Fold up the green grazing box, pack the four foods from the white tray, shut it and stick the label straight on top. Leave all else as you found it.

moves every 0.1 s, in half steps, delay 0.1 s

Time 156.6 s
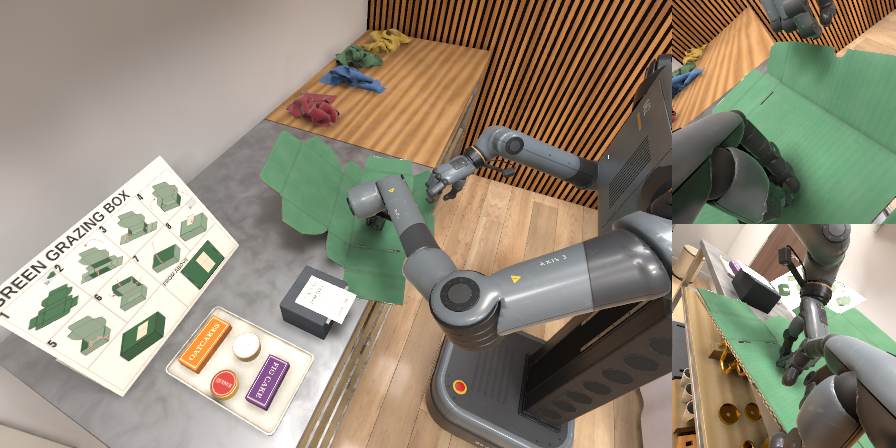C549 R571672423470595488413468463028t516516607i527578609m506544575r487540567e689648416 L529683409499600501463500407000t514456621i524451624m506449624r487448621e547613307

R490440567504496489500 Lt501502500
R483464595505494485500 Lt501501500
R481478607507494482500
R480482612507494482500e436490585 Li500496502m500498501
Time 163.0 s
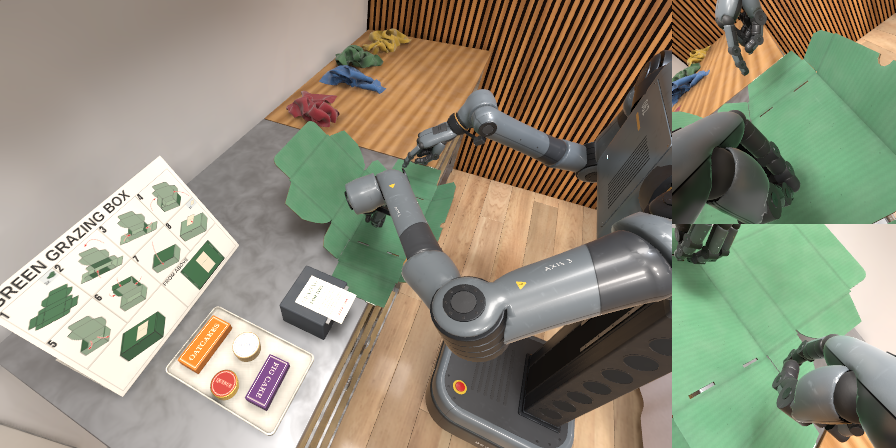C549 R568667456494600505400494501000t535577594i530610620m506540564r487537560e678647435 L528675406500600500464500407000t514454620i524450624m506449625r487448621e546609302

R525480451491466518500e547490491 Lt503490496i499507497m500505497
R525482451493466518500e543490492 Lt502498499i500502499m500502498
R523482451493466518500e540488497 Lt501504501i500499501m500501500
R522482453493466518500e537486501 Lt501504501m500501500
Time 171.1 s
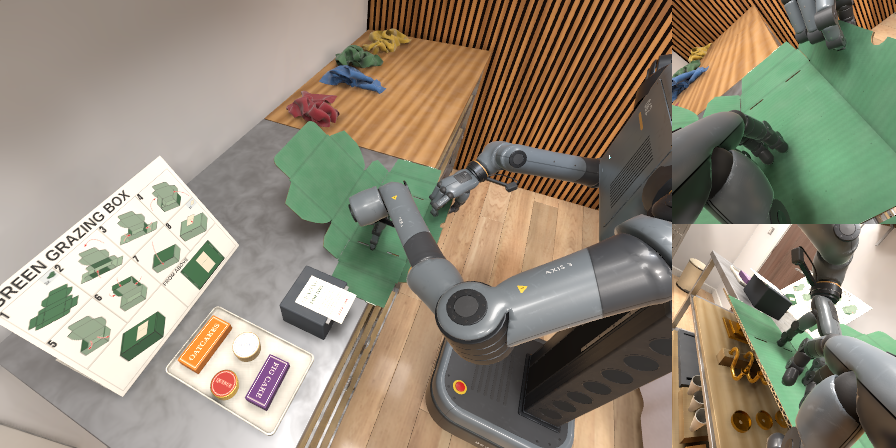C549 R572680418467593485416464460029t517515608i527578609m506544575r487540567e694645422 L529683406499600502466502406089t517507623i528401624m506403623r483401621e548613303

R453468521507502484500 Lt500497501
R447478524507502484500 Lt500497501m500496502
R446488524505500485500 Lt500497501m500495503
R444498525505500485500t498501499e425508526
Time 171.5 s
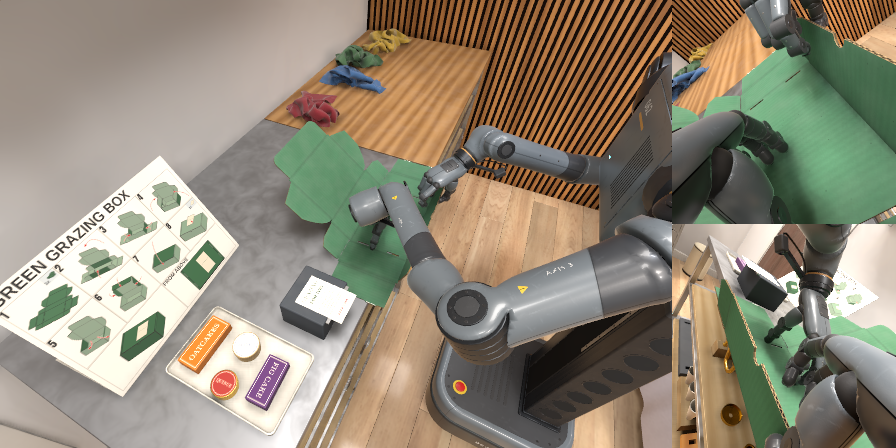C549 R564674422477597490412474459030t518514608i527578609m506544575r487540567e681648427 L529683406499600502466502406088t517506624i528401624m506402624r483401621e548613303

R444508525508500486500e429506521
R445518522508500486500t497502499 Lt499498500
R449526522506500487500 Lm500495501
R466520516t497502499
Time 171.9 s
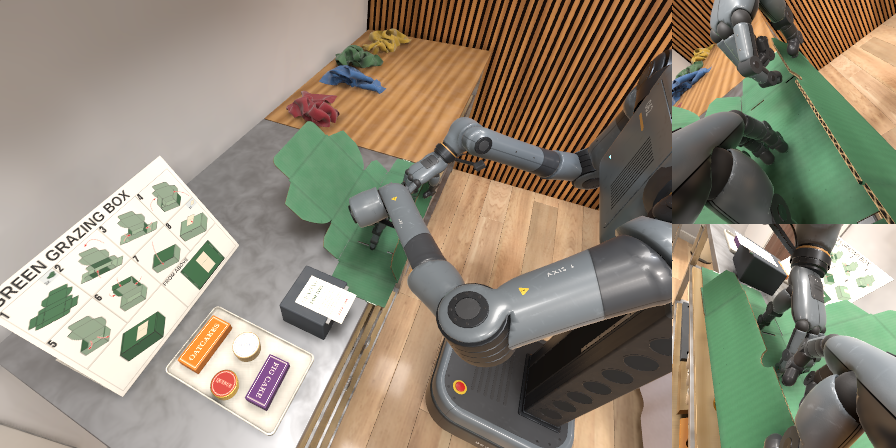C549 R554675427487599494410486458030t519514608i527578609m506544575r487540567e666650432 L529683406499600503466503406088t517505624i528401624m506402625r483401621e548614302

R487510508t497502499 Lm500495501
R519494494497498507500
R547480481493498516500 Lm500494500
R566488473491500520500 Lt499498500
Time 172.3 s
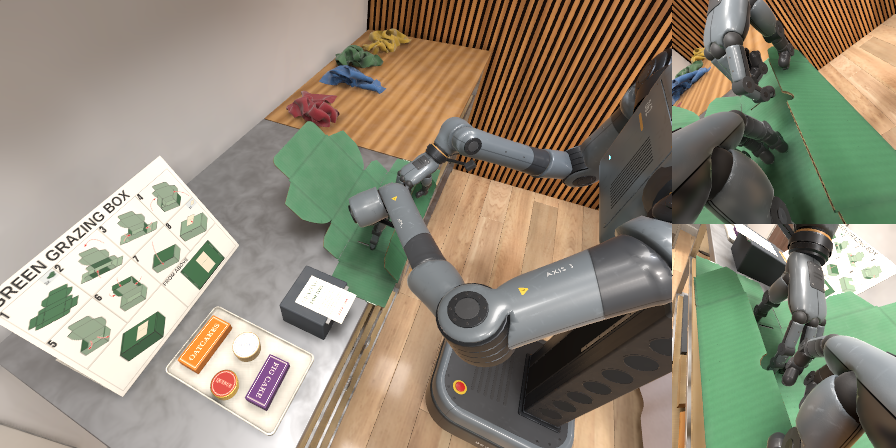C549 R553676427488599495410487458028t516516607i527578609m506544575r487540567e664649433 L529683406499600503466503406088t517506624i528401624m506401625r483401621e548614302

R574500470490500520500t499499500
R564502472491498518500e594486456
R551494478492498514500t501499500
R526464495 Lm500494501
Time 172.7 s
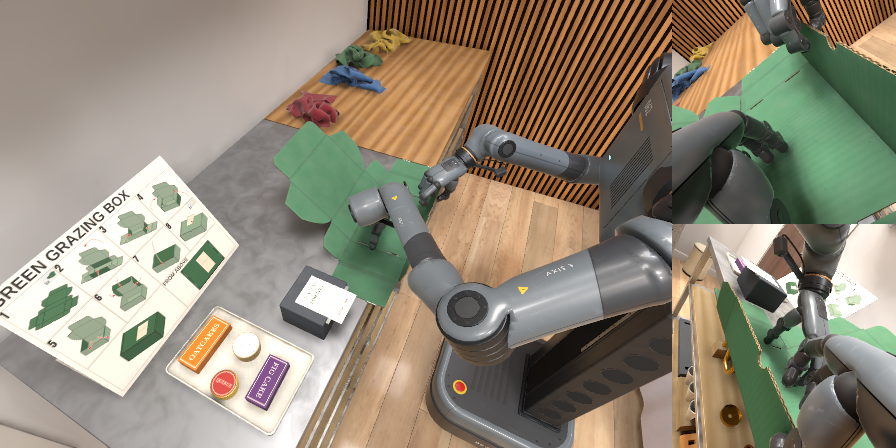C549 R567674421474596489413471459028t515516607i527578609m506544575r487540567e685648425 L529683406499600502466502406088t517506623i528401624m506401624r483401621e548613302

R505432515t502499500
R489436549501498494500
R482462581504496487500
R478480600505494485500e447494575
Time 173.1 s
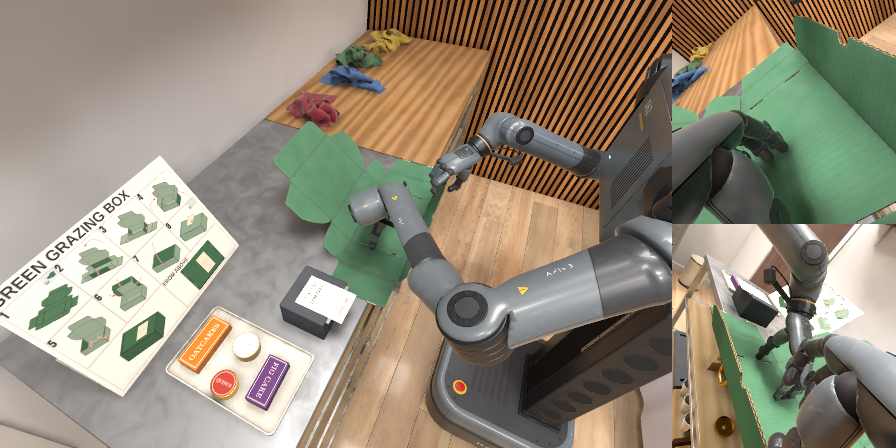C549 R571662424472595488414469459029t517515608i527578609m506544575r487540567e687646428 L529683406499600502466502406088t517505623i528401624m506401624r483401621e548613303

R479486606507494484500e446488571 Lt498499501
R481488605507494484500
R480488603507494484500
R480488603507494484500
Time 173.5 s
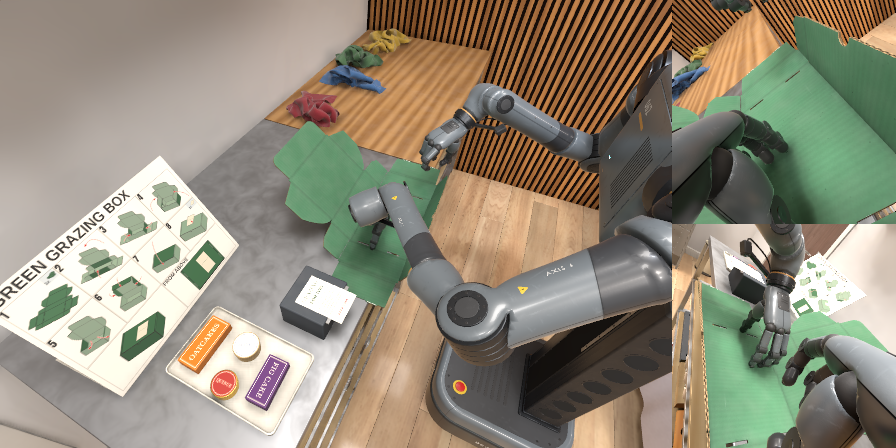C549 R567658448484598492414482453029t517515608i527578609m506544575r487540567e673642447 L529683406499600503466502406088t517505624i528401624m506401624r483401621e548613302

R479488597508496486500
R486492566504498491500 Lm500493501
R493500526 Lt499499499
R495504505
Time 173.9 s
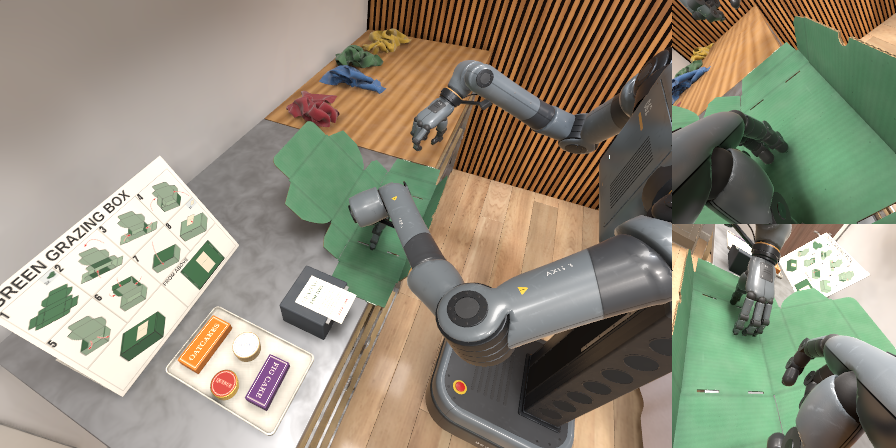C549 R565655464492600496414491450029t517515608i527578609m506544575r487540567e667638456 L529683406499600503466502406088t517505624i528401624m506401624r483401621e548613302

hold
hold
hold
hold
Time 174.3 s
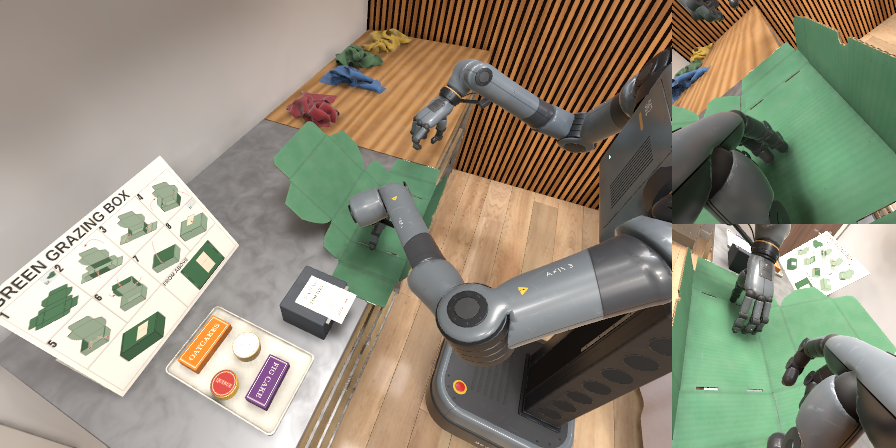C549 R565655464492600496414491450029t517515608i527578609m506544575r487540567e667638456 L529683406499600503466502406089t517506623i528401624m506401624r483401621e548613302

R491506506 Lm500493502
R489508508 Lt499498501
hold
hold
hold
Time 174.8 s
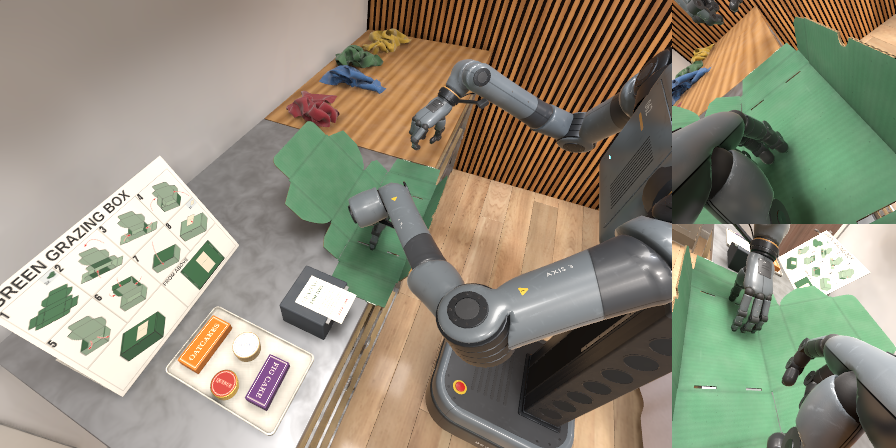C549 R564656465492600496414491450029t517515608i527578609m506544575r487540567e666638456 L529683406499600503466503406088t517506624i528401624m506401625r483401621e548613302

Lm500492500
Rt508505503i500505502m500500503
Rt532521504i502526506m500506524r500500513
Rt549544494i504545502m500543549r499518542
Rt544562477i505552488m500595532r495566550
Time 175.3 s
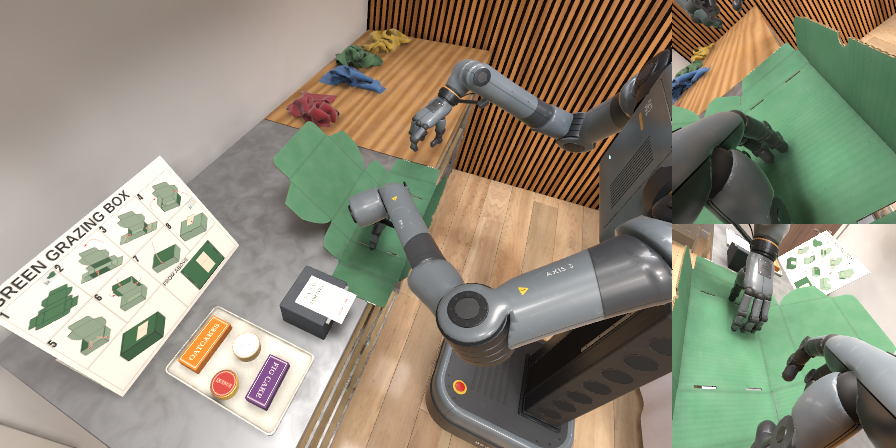C549 R564656465492600496414491450027t537526613i528594615m506545590r487539574e666638456 L529683406499600503466502406088t517505624i528401624m506401625r483401621e548613302

Rt514567464i504535485m500601501r492596522
R494504503t492549470i502520486m500568477r492582492
Rt489522486i501506494m500515490
Rt491506498i500499501m500497502r499512491
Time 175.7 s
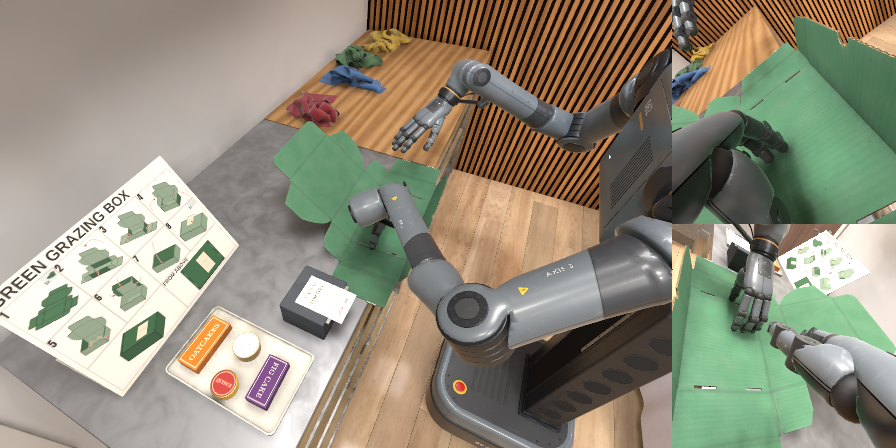C549 R564656465492600496414491450031t566597577i533640599m506649606r479634607e666638456 L529683405499600503466502406088t517505624i528401624m506401625r483401621e548613302

Rt495495508i499490509m500463519r501488508 Lt499499500m500492500
Rt489488514i498479517m500414505r506435516
Rt481482515i497475518m500401463r509402484
Rt479485510i498481512m500432444r506420449
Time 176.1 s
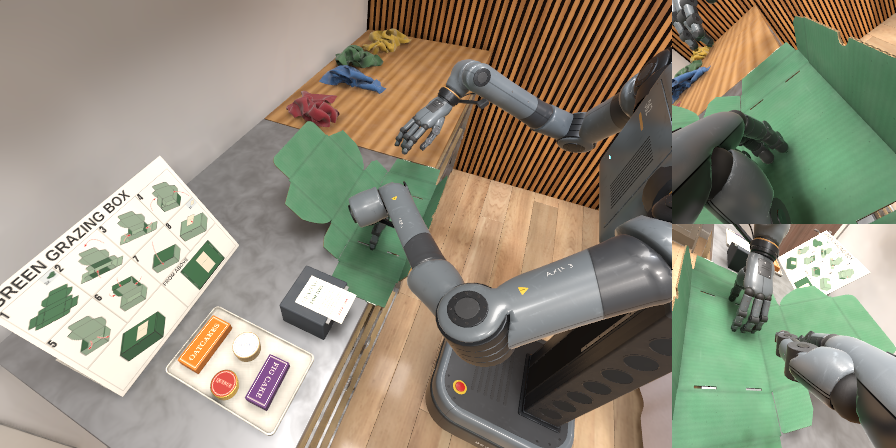C549 R564656465492600496414491450000t552589589i531622615m506562614r485575618e666638456 L529683406499600503466502406088t517506623i528401624m506401624r483401621e548613302

Rt485491505i499489506r502462443
Rt493495502
Rt496496501m500500493r500500490
R493506505i500499500m500501495r500500496
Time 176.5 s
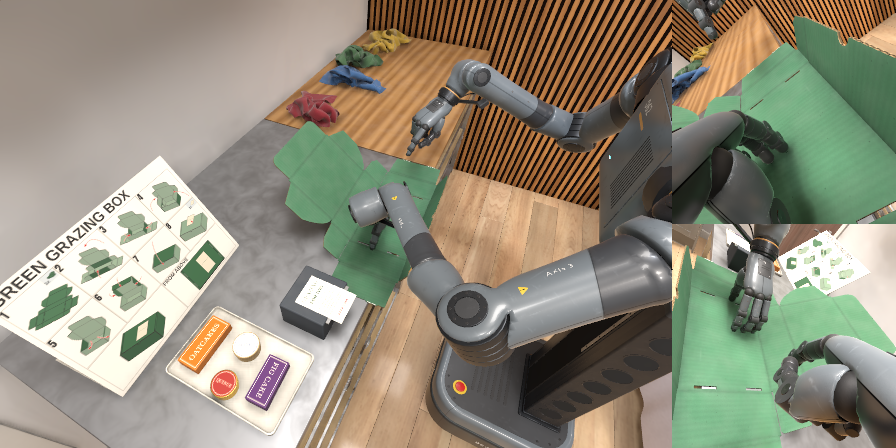C549 R564656465492600496414491450000t537579594i530611621m506540569r487537561e666638456 L529683405499600503466502406088t517506623i528401624m506401624r483401621e548613302

R468516526504500499500r500500498
R437528554508500499500
R420536572510498500500
R416538575510498500500e422480517
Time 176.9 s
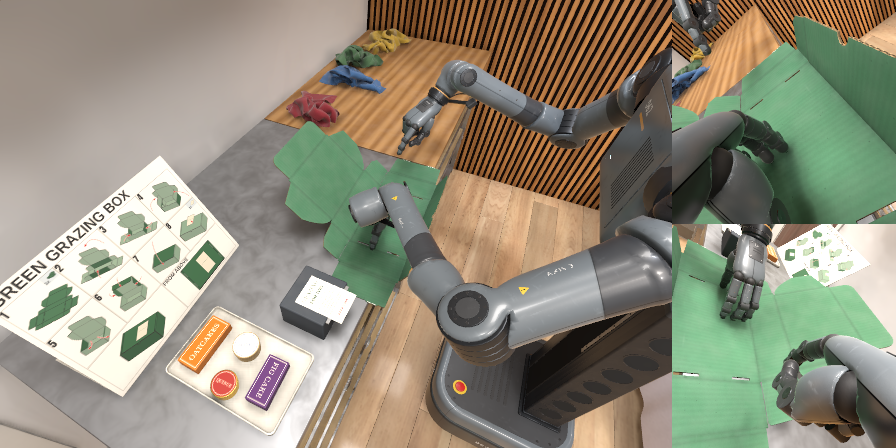C549 R556659472492600500414493450000t535577594i530610620m506541565r487537559e661636458 L529683405499600503466502406088t517506623i528401624m506401624r483401621e548613302

R416540575510500500500 Lt500500501
R417540570511500502500
R437554556511500502500
R463572533
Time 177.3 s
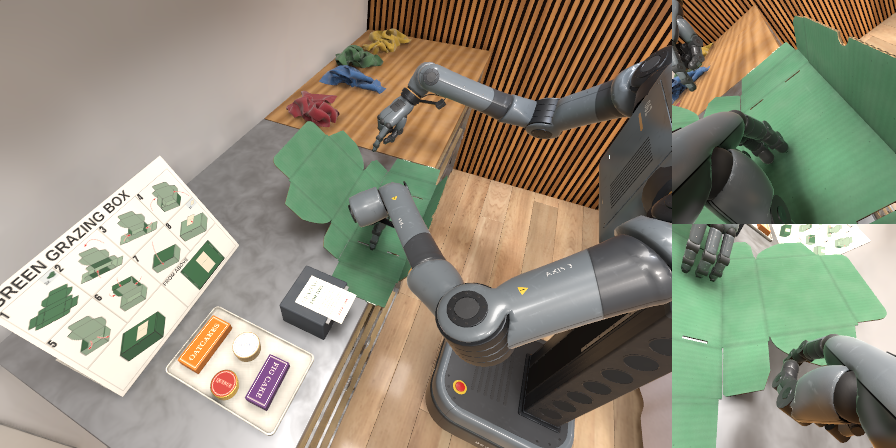C549 R539667487492599507414496449000t535577594i530610620m506541565r487537559e643631462 L529683406499600503466502406088t517505624i528401624m506401624r483401621e548613302

R483584515
R495582505
R515552491
R533512480500502500500
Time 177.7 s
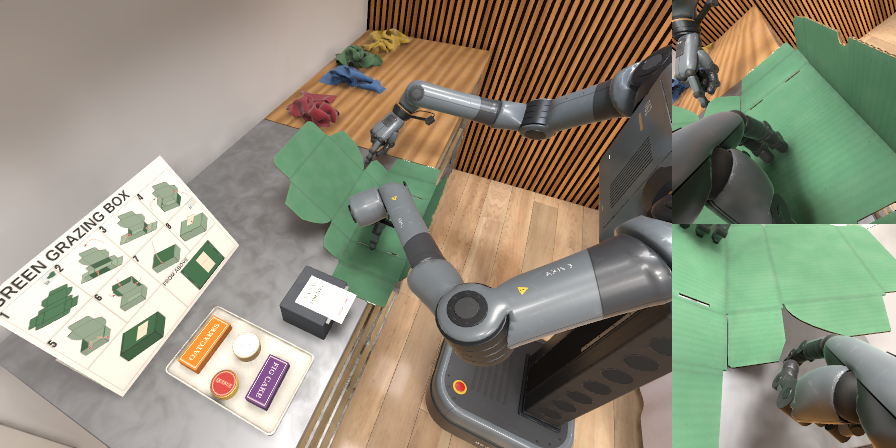C549 R537683489491599508414497449000t535577594i530610620m506541565r487537559e637630460 L529683406499600503466502406088t517505624i528401624m506401624r483401621e548613302

R542486474498504500500
R543480468496504501500 Lt499500499
R539484460496506501500
R532482455496508501500i500499501 Lt499500499
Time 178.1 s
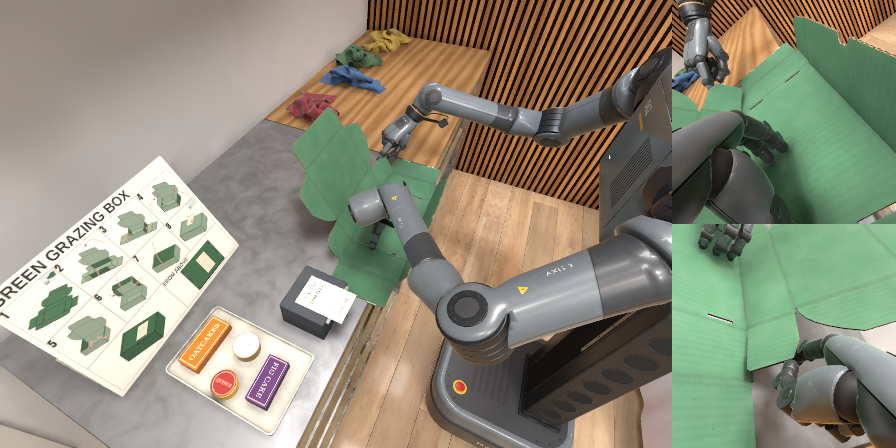C549 R546679483490599507413495452000t535577594i530610620m506541565r487537559e649635458 L529683406499600503466502406089t517506624i528401624m506401624r483401621e548613302

R522482453496508501500 Lm500491501
R513482449496508499500
R500482447499510494500
R488484445502512491500i500501499
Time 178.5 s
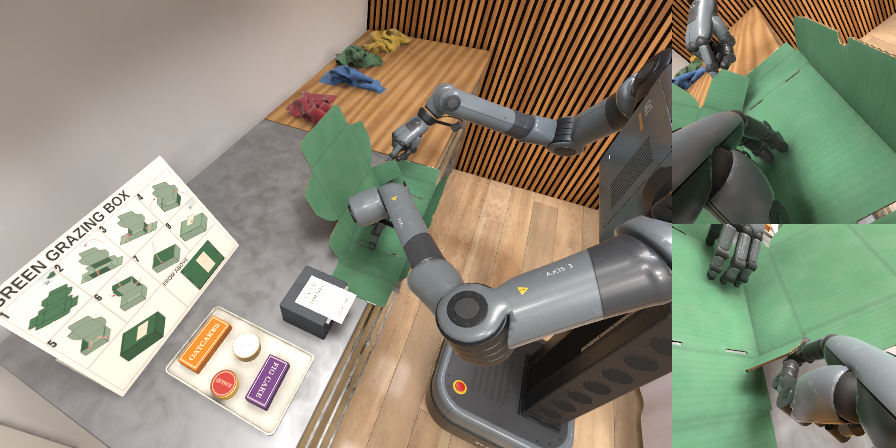C549 R552674472490599506409493458000t535577594i529609621m506541565r487537559e658640454 L529683406499600503466502406089t517506623i528401624m506401624r483401621e548614302

R477492443502512491500 Lt500499501
R471500444504512489500
R464510450504512489500
R457518455504512489500e457508475
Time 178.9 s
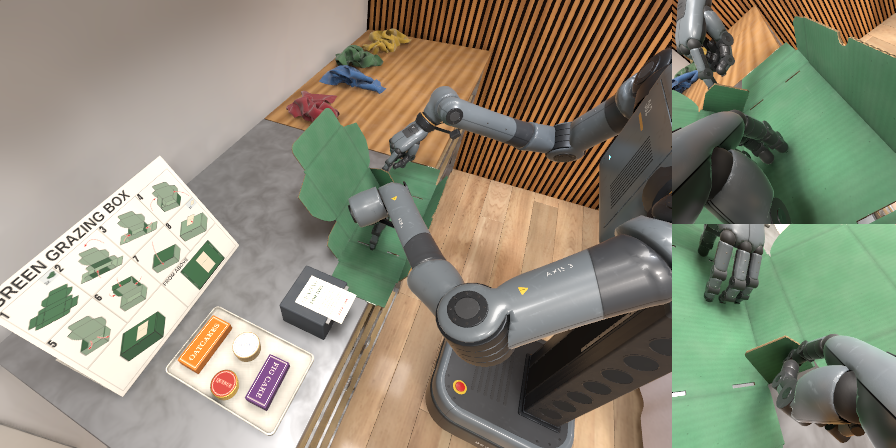C549 R548672460498600510406501467000t535577594i529609621m506541565r487537559e656642450 L529683406499600503466502406088t517506624i528401624m506401625r483401621e548614302

R453528466504510491500
R451536479503506493500i500502499
R466530490501502496500
R484512499
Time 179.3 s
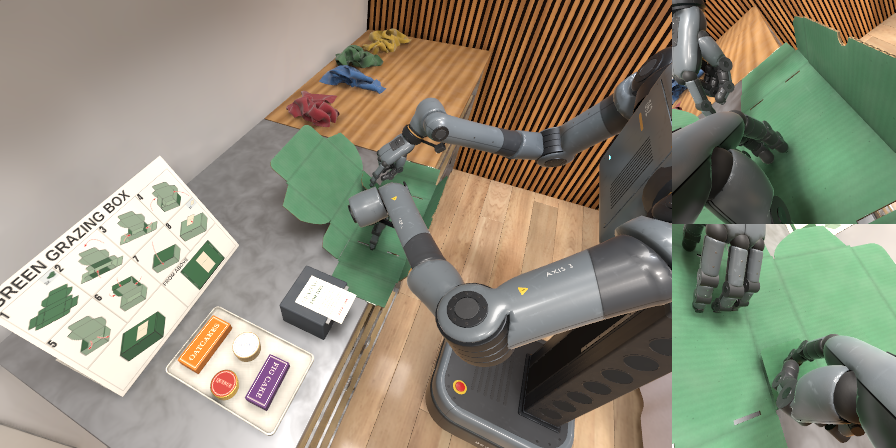C549 R539678453504599512404507473000t535577594i530610620m506541565r487537559e645643445 L529683406499600503466502406088t517505624i528401624m506401625r483401621e548613302

R501476504i500501500
R514440508
R520416509498498500500
R525410512498498502500i500499500
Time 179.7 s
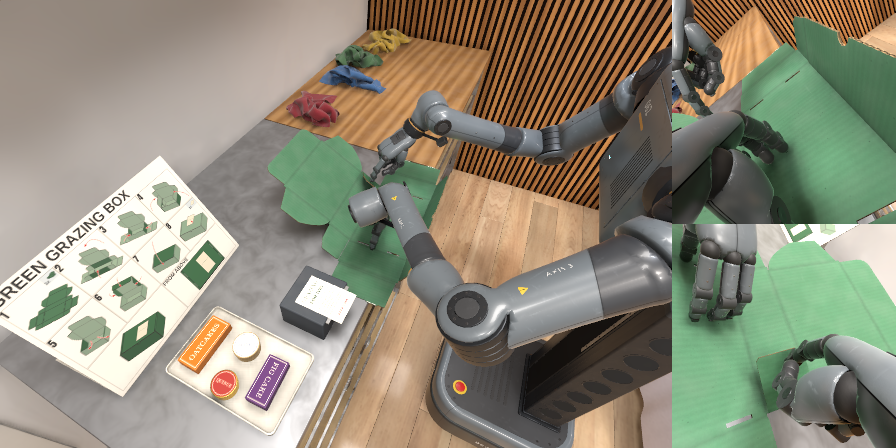C549 R542666453503599512404507472000t535577594i530611620m506541565r487537559e646642448 L529683406499600503466502406088t517505624i528401624m506401625r483401621e548613302

R548436518496490503500 Lt499500500
R580476524494482501500
R598504527492478499500
R601516528492476499500e591504495
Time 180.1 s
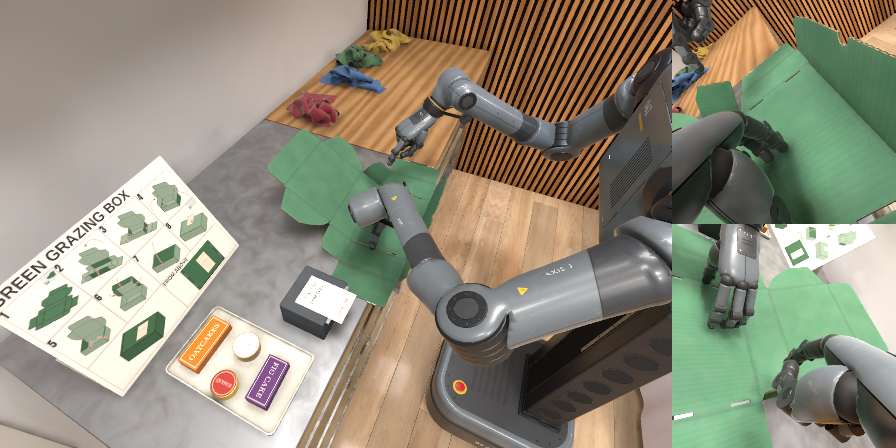C549 R554657456500600510407504464000t535577594i530610620m506541565r487537559e654641450 L529683406499600503466502406088t517505624i528401624m506401625r483401621e548613302

R601522528492474499500e590502490 Lt499501499
R600524526492476499500 Lm500491500
R602524526492476499500
R602524526492474499500
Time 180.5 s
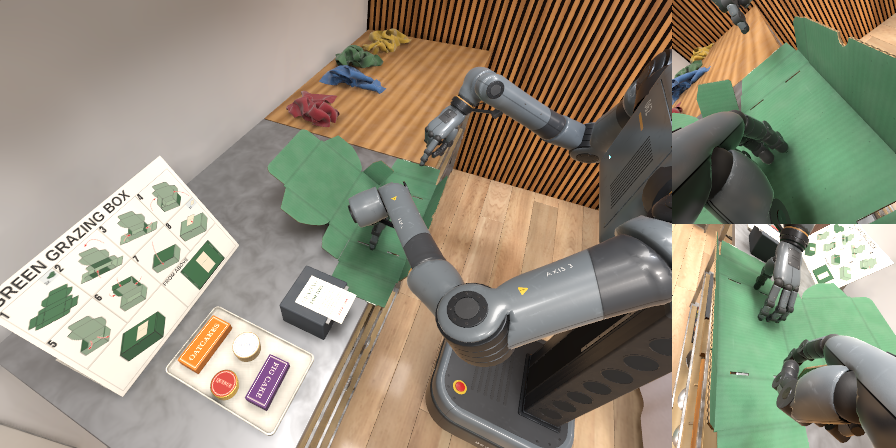C549 R577661461497600504415500448000t535577594i530610620m506541565r487537559e673642449 L529683406499600503466502406089t517506623i528401624m506401625r483401621e548613302

R603524528492474499500
R598526527492476499500
R577546520492482499500e547492477
R547572514494488499500e526500475
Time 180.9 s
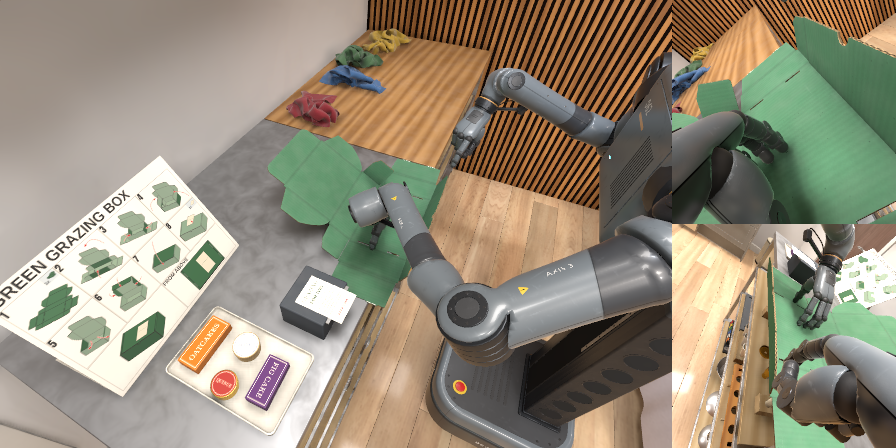C549 R600667466496600498426495433000t535577594i530610620m506541565r487537559e692638444 L529683406499600503466502406089t517506623i528401624m506401624r483401621e548613302

R514584501e510506480 Lt500500501
R492580489499498496500e497510484
R469548477
R452512470
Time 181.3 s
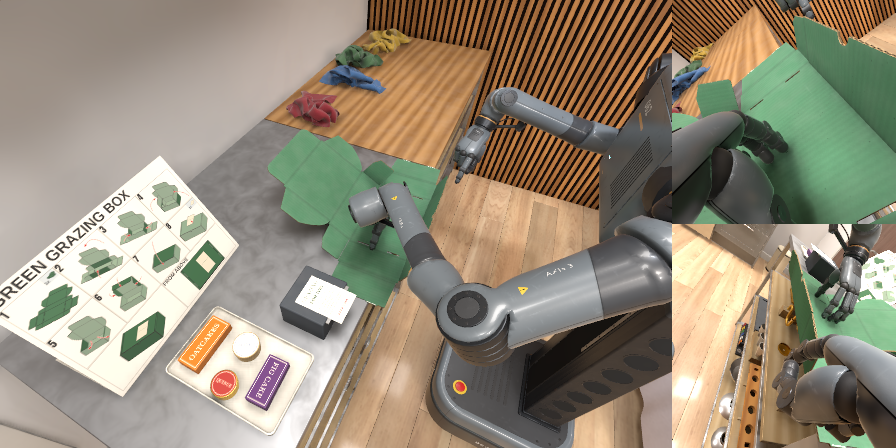C549 R601681464497600496428495431000t535577594i530610620m506541565r487537559e693639441 L529683406499600503466502406088t517506624i528401624m506401624r483401621e548614302

R447492489502498500500
R448486516502496500500
R446486528502494498500
R442486525503490495500i500499501 Lt500501499
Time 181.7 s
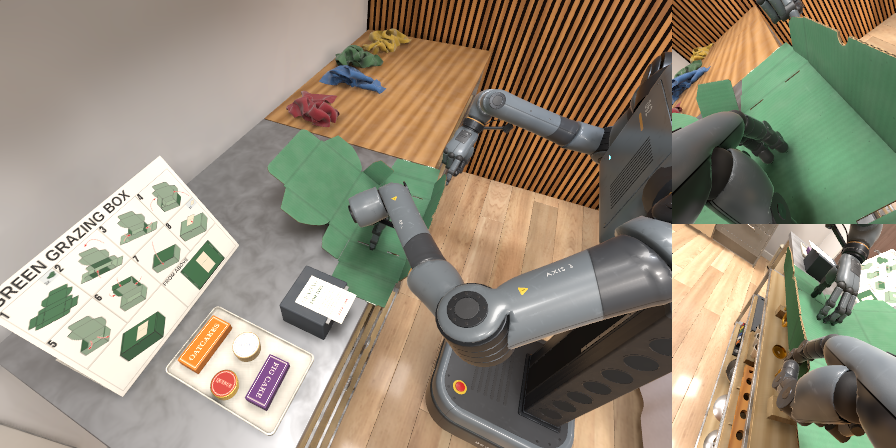C549 R591679463497600497429496429000t535577594i530610620m506541565r487537559e686641444 L529683406499600503466502406088t517505624i528401624m506401624r483401621e548614302

R440486515505486495500 Lm500491501
R438488507505486495500
R438488497505486493500i500501500
R439488487507486495500
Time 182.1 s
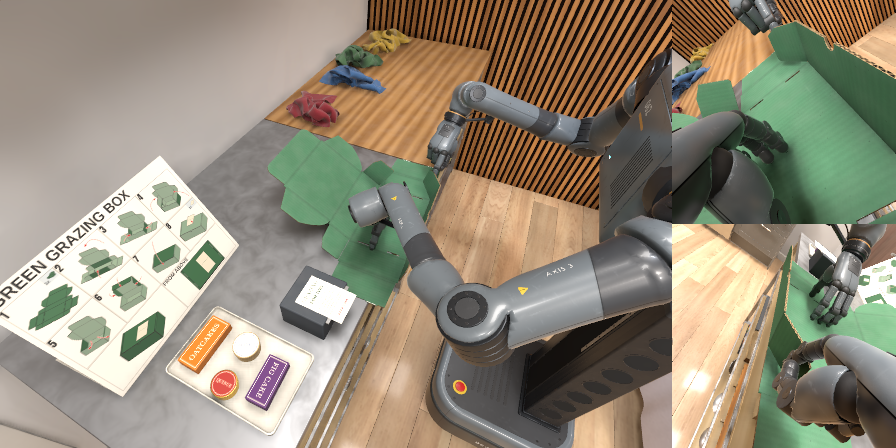C549 R579676466501600501437501423000t535577594i529608621m506541565r487537559e673639453 L529683406499600503466502406089t517506623i528401624m506401624r483401621e548613302

R445488476507484495500i500502499 Lt500499500
R453490466505484495500i500502499 Lt500499500
R463492456504484497500e463502497
R475496452504484497500e474506491
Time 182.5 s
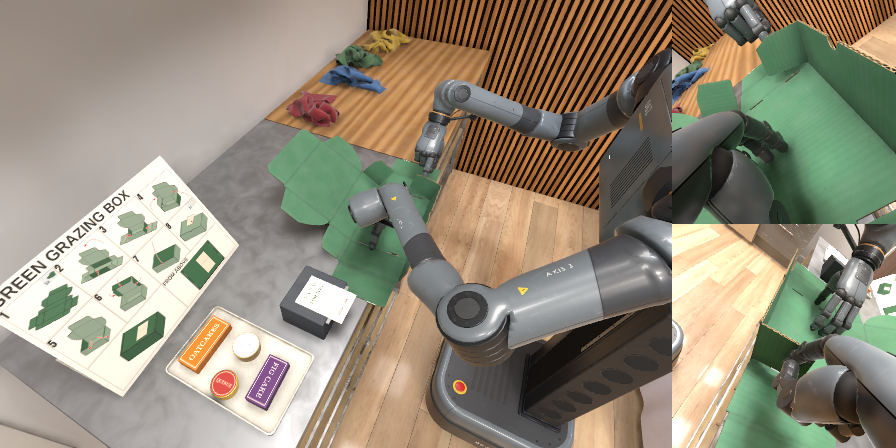C549 R570673459505600506447508416000t535577594i529609621m506541565r487537559e661638457 L529683405499600503466502406089t517506623i528401624m506401625r483401621e548613302

R486500466502488498500i500502499
R492504487i500503499
hold
Lt500499501
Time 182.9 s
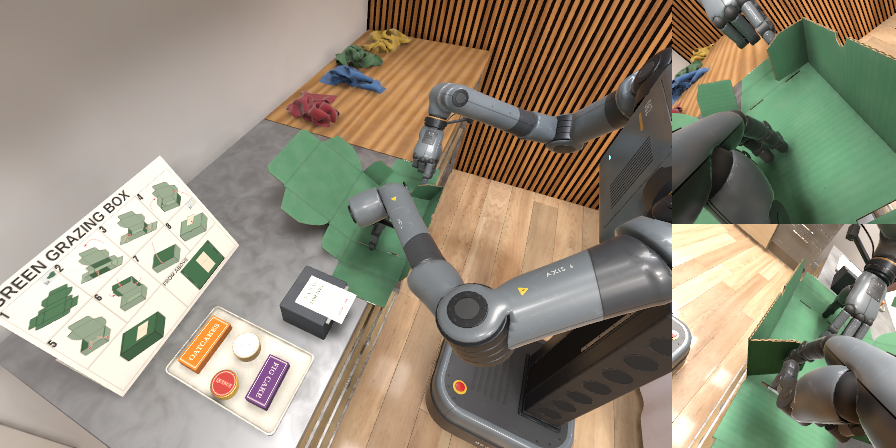C549 R568672453505600508453509412000t535577594i530610621m506541565r487537559e657638455 L529683405499600503466502406089t517506623i528401624m506400625r483401621e548613302

Ri500502499
R496504501
R497508482500494500500 Lm500491500
R499514462500488500500i500501499 Lt500499500
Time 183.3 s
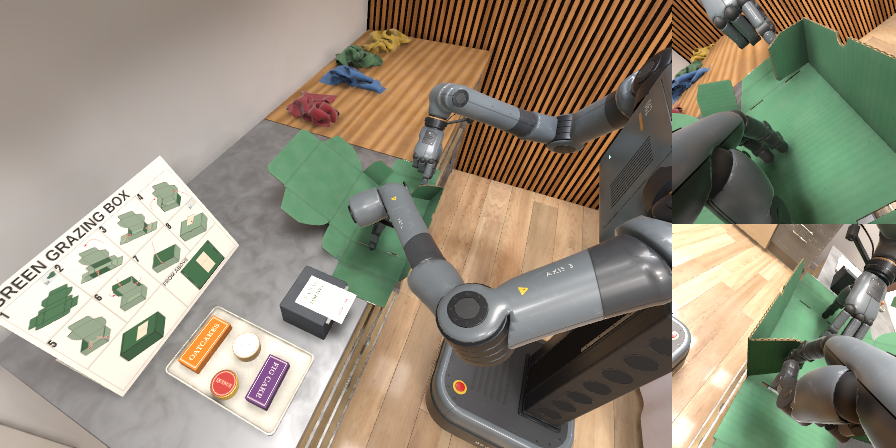C549 R568673453505600508453509412000t535577594i530611620m506541565r487537559e658639455 L529683406499600503466502406089t517506624i528401624m506401625r483401621e548613302

R505522452500486500500
R510528455500486500500
R509522470
R502510489498496498500i500499500
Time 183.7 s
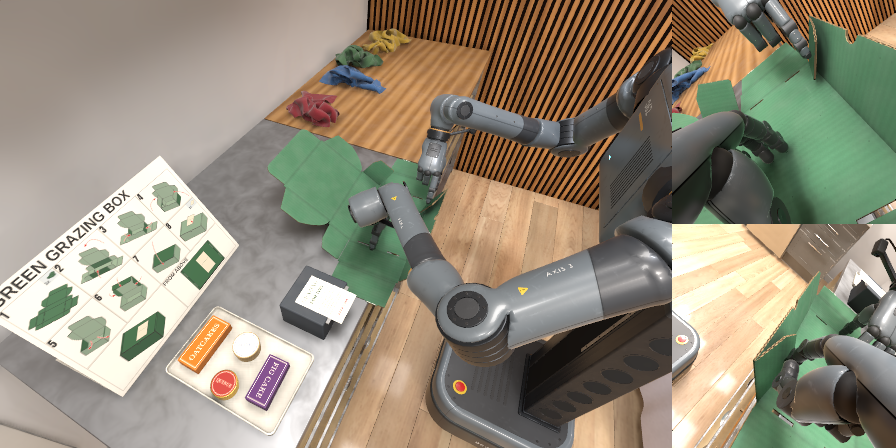C549 R570677443503600509462509408000t535577594i530611620m506541565r487537559e659640453 L529683405499600503466502406089t517506624i528401624m506400625r483401621e548613302

R493482507498500498500
R487452517
R485432519500504500500i500501500
R487426519500506500500
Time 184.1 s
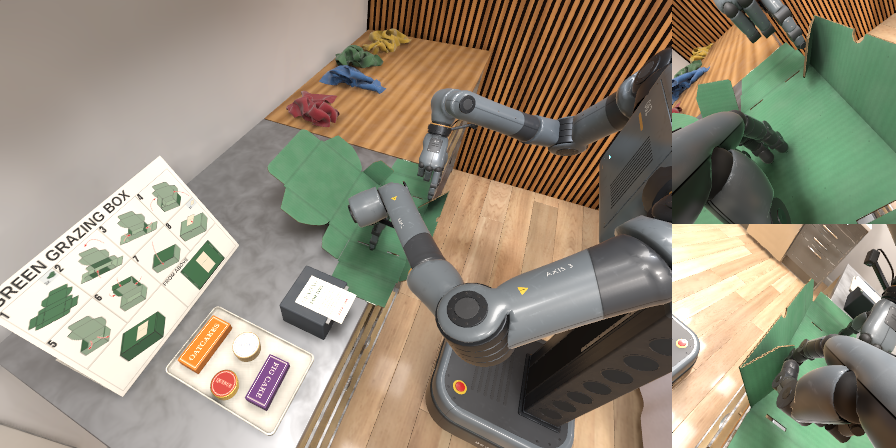C549 R569670444503600508462509408000t535577594i529610620m506541565r487537559e659640454 L529683405499600503466502406089t517506624i528401624m506400624r483401621e548613302

R479428510498510500500i500500501
R469442500494516501500 Lm500492500
R461462487489522504500e473506487
R456482480487526506500e480514477
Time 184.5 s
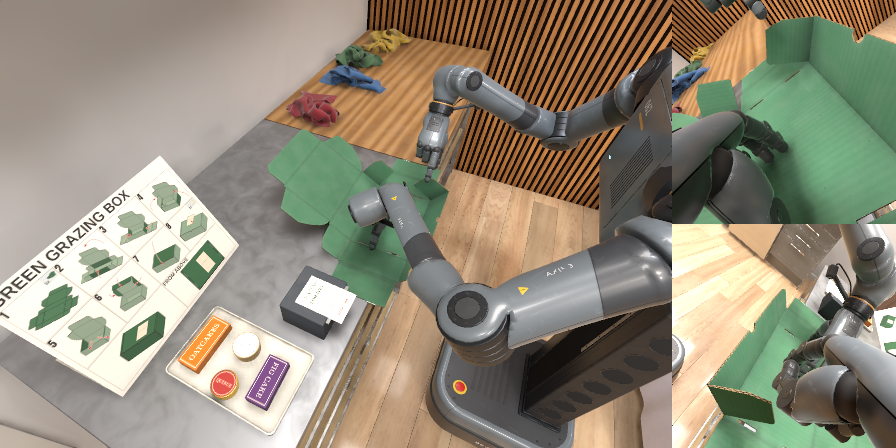C549 R565655444503600505453506412000t535577594i530610621m506541565r487537559e654637457 L529683405499600503466502406089t517506624i528401624m506400624r483401621e548613302

R468496483492518503500
R485502495 Lm500492501
hold
R494504503498500500500
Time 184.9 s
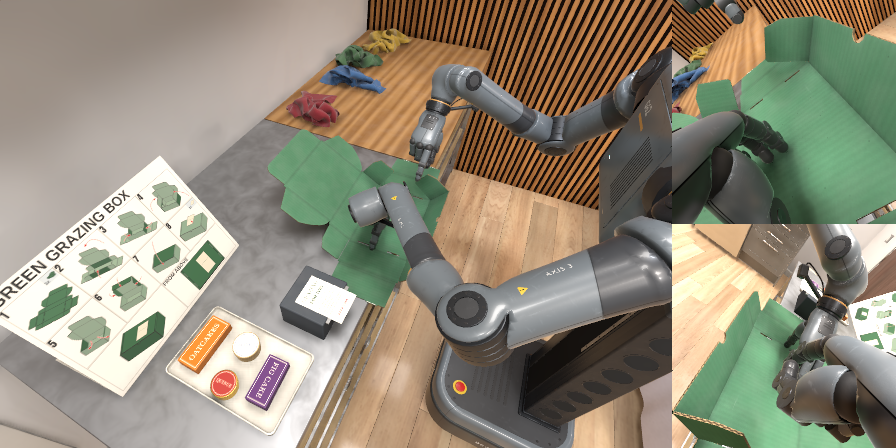C549 R560654441501600501444501417000t535577594i530610621m506541565r487537559e651639453 L529683405499600503466502406089t517506623i528401624m506400624r483401621e548613302

hold
Rt500496505m500499502
Rt498478520i500499501m500498517r500497510 Lt500498501
Rt492446531i500497502m500520548r500504537
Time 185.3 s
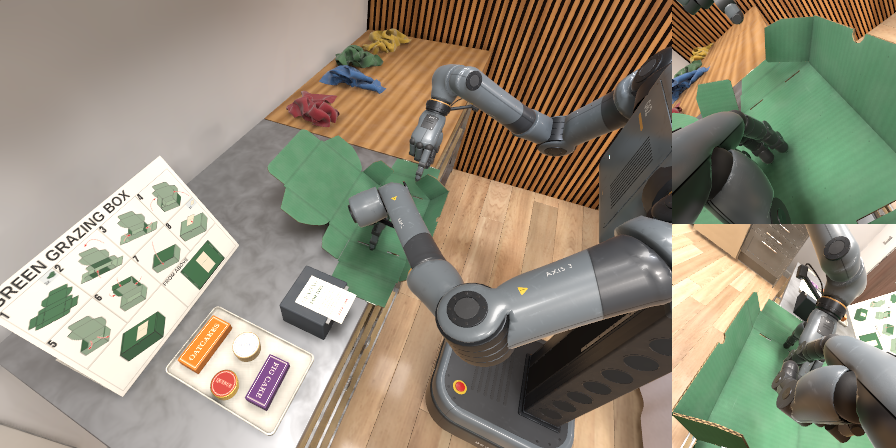C549 R560654440500600500444500417000t535575597i530610621m506540566r487537559e651639453 L529683405499600503466502406089t517506623i528401624m506400624r483401621e548613302

Rt483421523i500496503m500549556r498535559
Rt486440511m500561541r495562551
Rt489458497i500498501m500544514r495565525 Lt500499500
Rt495481495m500523500
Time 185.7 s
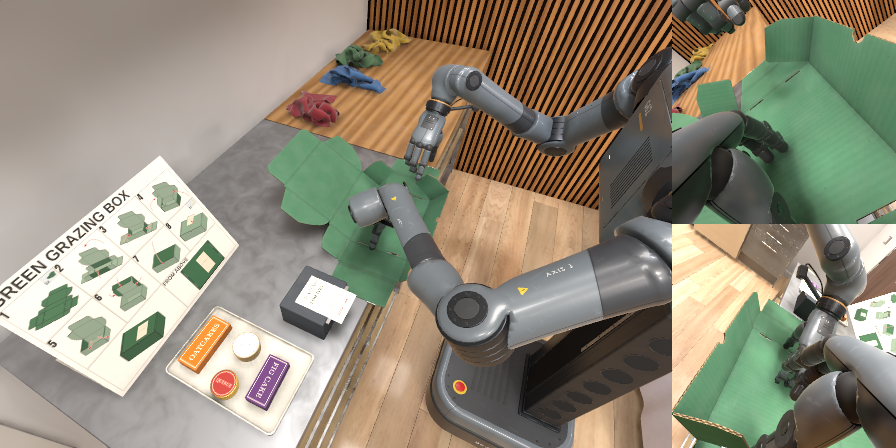C549 R560654440500600500444500417085t520498625i529605624m506594626r484589624e651639453 L529683406499600503466502406088t517505624i528401624m506400624r483401621e548614302

Rt497489497m500513498r498518497
Lt500499500
hold
Rr500501500
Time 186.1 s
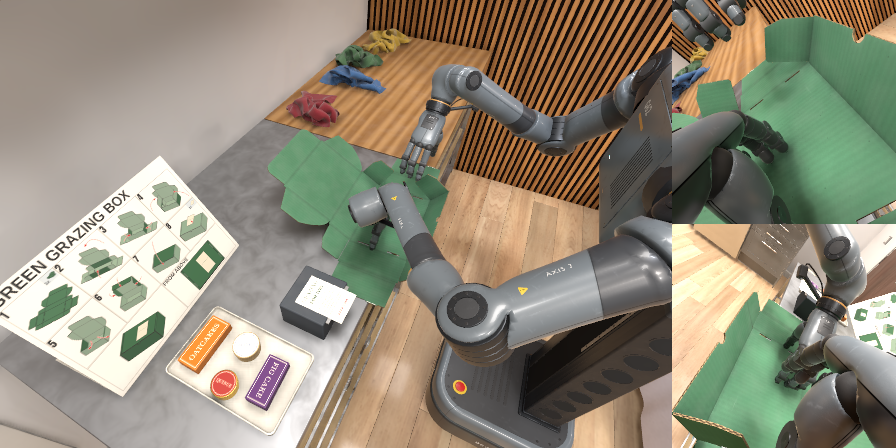C549 R560654440500600500444500417096t517487622i529606624m506607624r482607621e651639453 L529683405499600503466502406089t517506624i528401624m506400624r483401621e548614302

Rt500503501i500497501m500496500r500496500 L501524496t500499500
Rt500504501i500495501m500495500r501494500 L501488496
Rt500504501m500495500 L502446498m500493501e486468488
Rt500504501i500496500m500495500r500496500 L498406502t500501500m500501500
Rt500506501i500498500m500499500 L501396494500496500500m500506500
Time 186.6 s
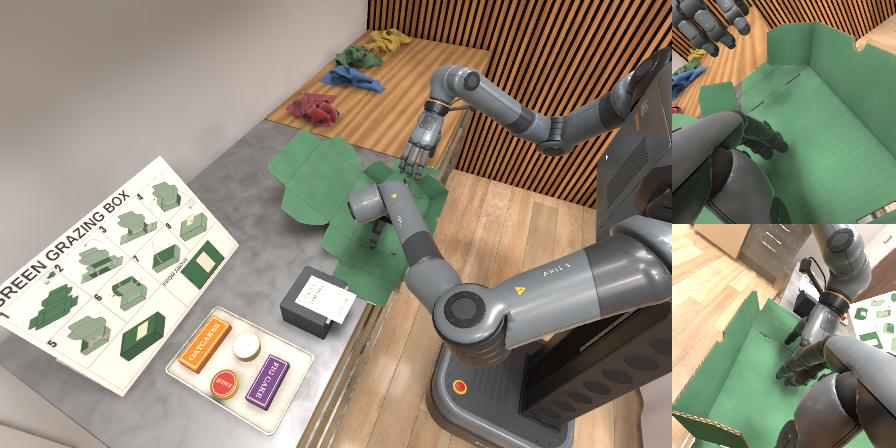C549 R559654441501600500444500417094t517491623i529601625m506603624r483602621e651639453 L529679405500600501466501406091t517505624i528401624m506393625r483401621e547611301

Rt500510502i500496501m500498500 L497410470502488500500m500507499
R493504495t499501500i500499500 L488432447504480499500
R463518476500506500500i500501500 L481458428504472497500
R435532459500510500500 L479474418506468497500
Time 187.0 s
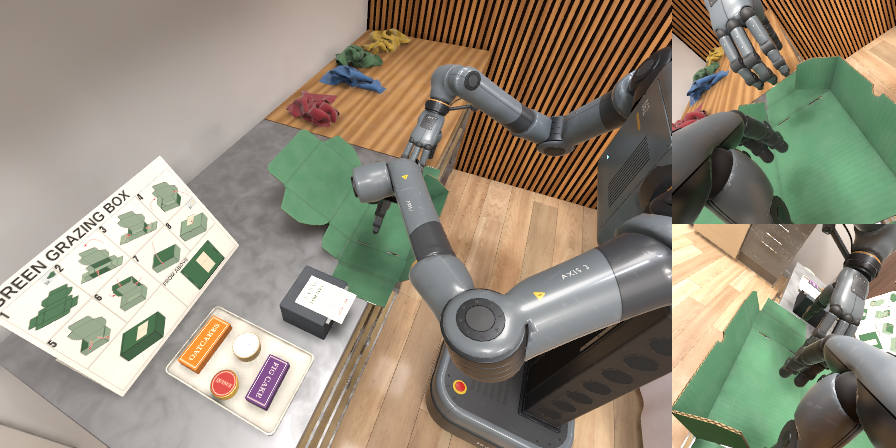C549 R559654441501600500444500417084t517498624i528597625m506600624r483599621e651639453 L528660399499600502474502404089t517506624i528401624m506400625r483401621e546602291

R426540453500510500500i500501500 L478482415506466499500
R435550459500510502500 L480482414506466499500
R458568473500508502500 L481482418506466499500
R479586486 L484484426504470499500e541446435
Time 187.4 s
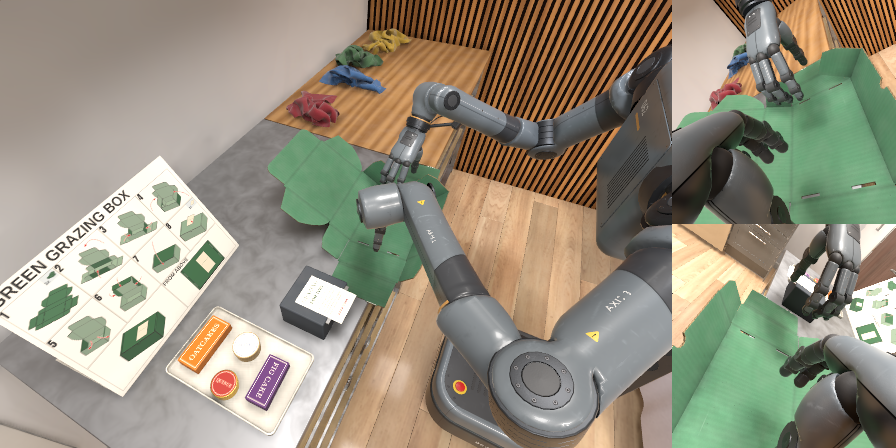C549 R546663432501600499438500422088t516494624i528599625m506600624r483599621e642640449 L524654381500600507499507400089t517506624i528401624m506400624r483401621e554595272

R493592495 L490490457502482500500
R498588498 L497498486
R498576500
R500558500
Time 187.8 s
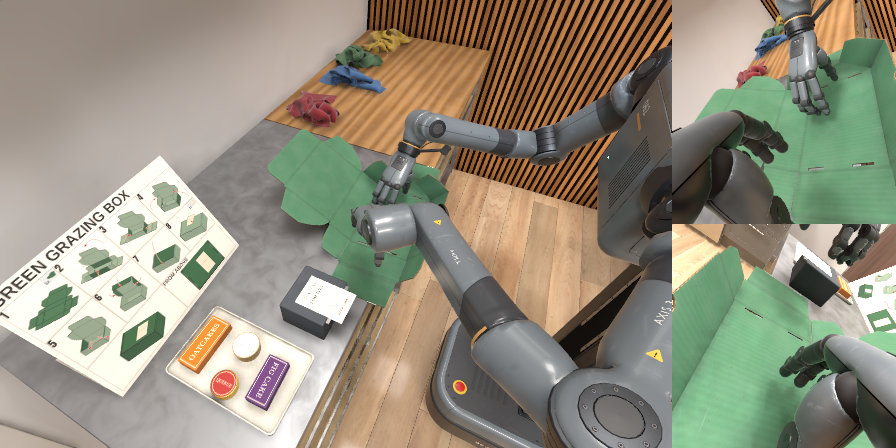C549 R543683430501600499437500423088t516494624i528599625m506600624r483599621e643642445 L522652371499600509513509401089t517506624i528401624m506400624r483401621e560587264

R502532502
hold
R507530503499502496500m500501502
R509530502499504496500t501502501e510510486
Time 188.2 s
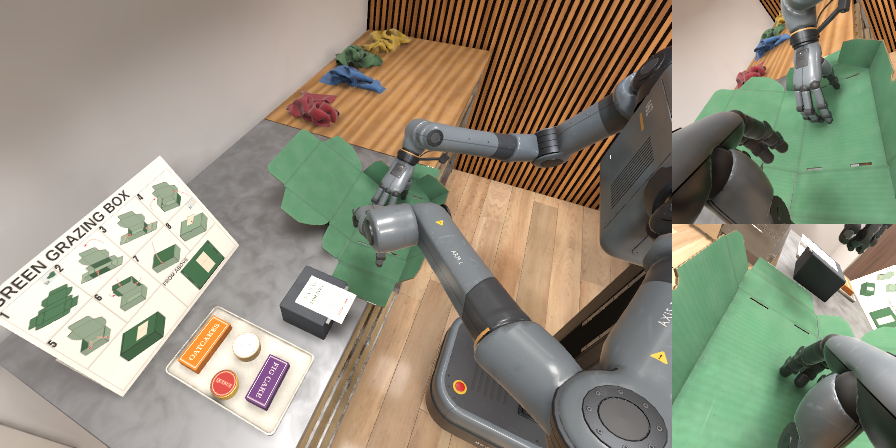C549 R542685429498600500437499423089t516493623i528599625m506598623r483599621e643642444 L522652371499600509513509401089t517506624i528401624m506400624r483401621e560587264

R511530502499504496500m500502502
R511530502499504496500t503502501m500502502
Rm500502502
Rt505502500
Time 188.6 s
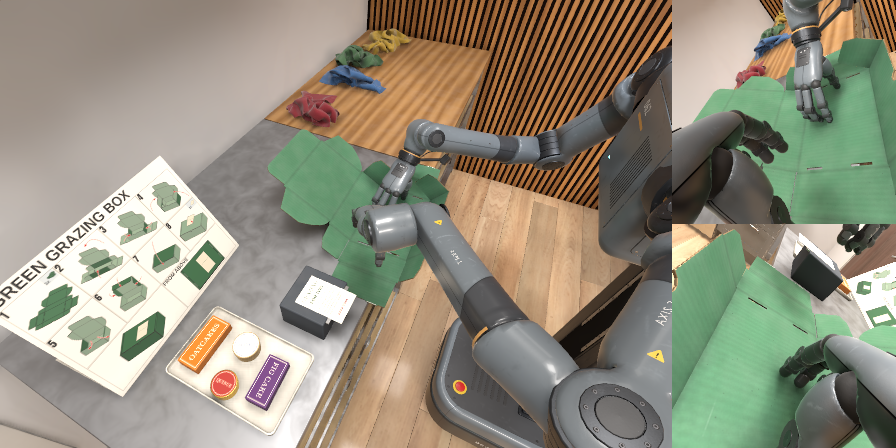C549 R543685429497600499435498424088t514494624i528599625m506599624r483599621e644643443 L522652371499600509513509401089t517506624i528401624m506400624r483401621e560588264

Rm500502502
Rt506502501
Rt507503501m500502502
hold
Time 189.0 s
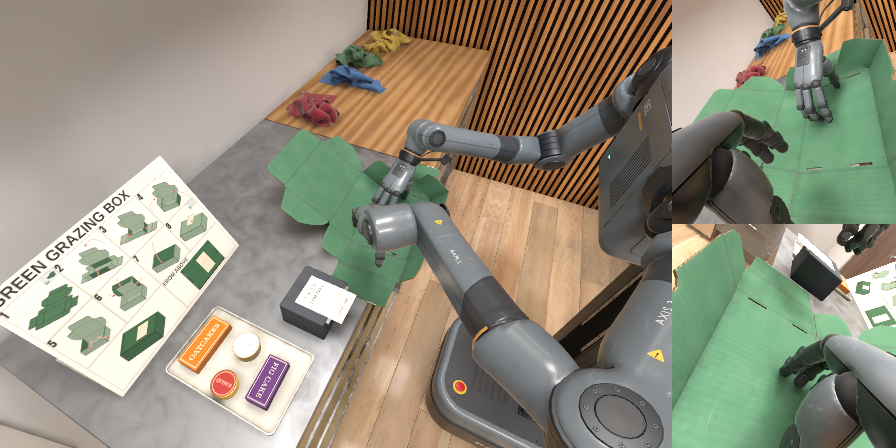C549 R543684429497600499435498424088t514494623i528599625m506599625r483599621e644644443 L522652371499600509513509401089t517506624i528401624m506400624r483401621e559588264

Rt508503501 L495504505
L493504505
Rt508503501
Rt508503501m500503501
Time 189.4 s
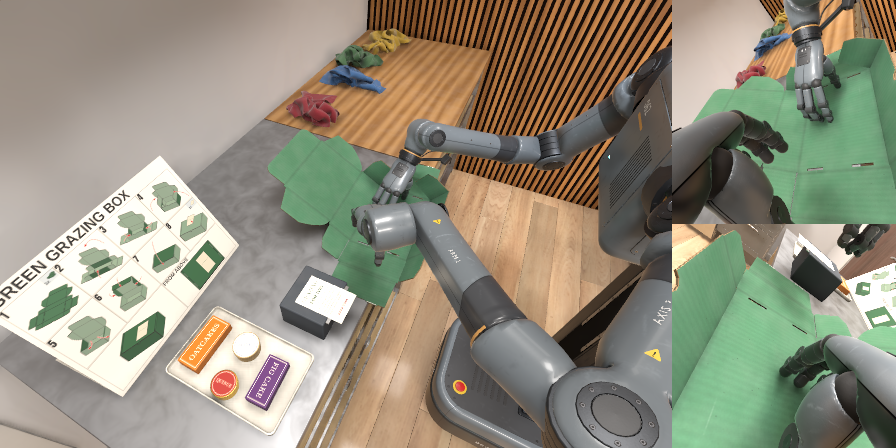C549 R543684429497600499435497424088t515494623i528599625m506599625r483599621e644643443 L522652372499600509513509401089t517506624i528401624m506400624r483401621e559588264

Rt508503501
Rt508504501
Rt509504501 Lt504498500i500498500
Lt530481501i501489497m500493500r500497500
Lt554453490i503476489m500480497r499486497
Lt554428471i504467480m500463490r498476492
Lt523417455i503470478m500457480r497467484
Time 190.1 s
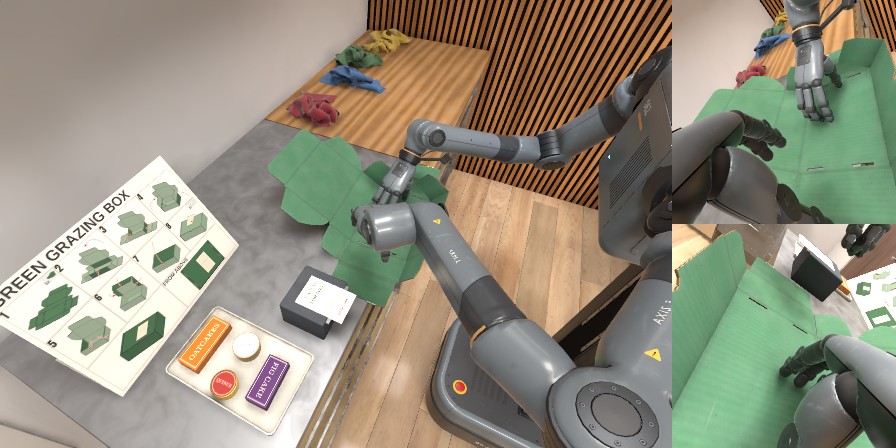C549 R543684430497600499435498424089t517493623i528599625m506600625r483599621e644643443 L522652372499600509513509401082t546489625i530390621m506392624r482396621e559588264

Rt507505502m500502501 Lt491433459m500473485r497474485
Rm500502500 Lm500487489r498484489
Lt485486493i500497496m500496496r499491491
Lt492499504i499505505m500519513r500502501
